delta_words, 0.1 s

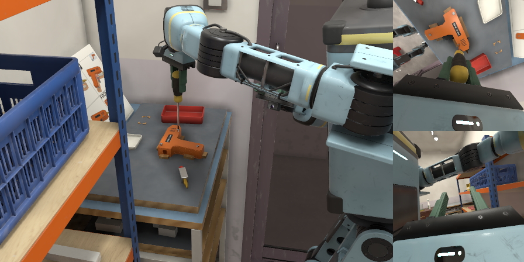R 192 436 990, -42 -48 -77, -87 -3 50, 52. L -58 495 1160, -1 100 0, -61 -1 79, 29. Base. Camera 1571, 0 49 87, 100 0 0

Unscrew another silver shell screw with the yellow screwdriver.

R right 0 L left 1 down 2 away 2 ccw 28 close 29 B500500500
